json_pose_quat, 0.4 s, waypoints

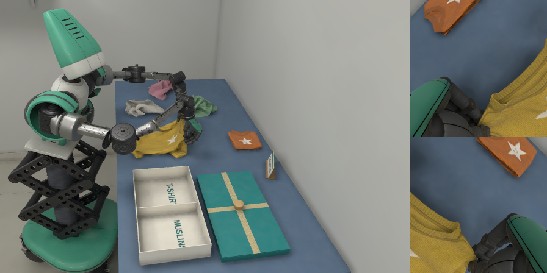R 589 -3 83, -37 -8 -92, 87 33 -38, 0, tips 15 43 124, 23 53 127, 7 45 122, -13 47 122, -27 49 109. L 544 187 79, -38 -8 -92, -92 -6 39, 0, tips 16 -40 125, 22 -51 126, 5 -47 126, -12 -47 122, -28 -49 109. Base. Camera 652 -1448 990, 1 85 -52, 100 3 7
{"right": {"position": [0.589, -0.003, 0.083], "rotation": [0.133, -0.562, -0.804, 0.143], "gripper": 0.000, "thumb": [0.015, 0.043, 0.124], "index": [0.023, 0.053, 0.127], "middle": [0.007, 0.045, 0.122], "ring": [-0.013, 0.047, 0.122], "little": [-0.027, 0.049, 0.109]}, "left": {"position": [0.544, 0.187, 0.079], "rotation": [0.163, 0.720, -0.665, -0.114], "gripper": 0.000, "thumb": [0.016, -0.040, 0.125], "index": [0.022, -0.051, 0.126], "middle": [0.005, -0.047, 0.126], "ring": [-0.012, -0.047, 0.122], "little": [-0.028, -0.049, 0.109]}, "base": [0.000, 0.000, 0.000]}

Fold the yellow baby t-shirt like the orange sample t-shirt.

{"right": {"position": [0.612, 0.002, 0.060], "rotation": [0.151, -0.559, -0.800, 0.159], "thumb": [0.021, 0.082, 0.099], "index": [0.018, 0.025, 0.113], "middle": [0.005, 0.039, 0.118]}, "left": {"position": [0.567, 0.192, 0.056], "rotation": [0.182, 0.716, -0.662, -0.126], "thumb": [0.021, -0.081, 0.100], "index": [0.018, -0.026, 0.113], "middle": [0.005, -0.035, 0.119]}}
